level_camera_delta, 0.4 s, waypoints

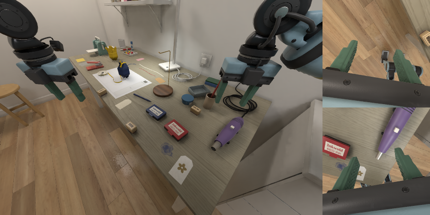R 220 215 267, -1 100 -4, 98 0 -22, 64. L -308 221 293, 0 100 5, 99 0 -10, 66. Camera 397, 0 68 73, 100 0 0

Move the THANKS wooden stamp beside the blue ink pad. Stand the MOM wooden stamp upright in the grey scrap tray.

R430516502490551505483 L482521559515515497482
